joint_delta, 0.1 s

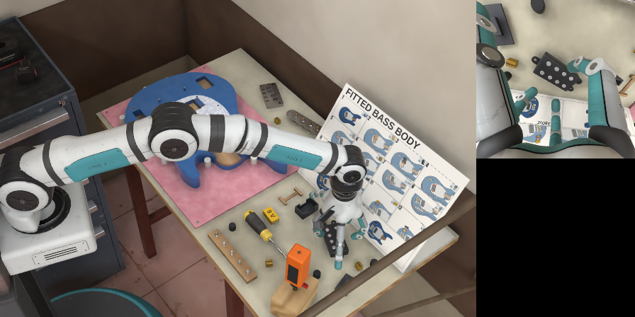R joints 15 64 52 0 64 -79, 754 -186 51, 0 0 -100, 43 90 0, 158, tips 0 -118 129, 41 -13 147, 69 95 130, -25 35 146, -41 -13 147. Torso joints 665. Base. Camera 231 -989 1354, 21 64 -74, 94 -33 -2

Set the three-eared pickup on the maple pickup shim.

R500504501500495500500t500500499i500500500m500500500r500500500l500500500
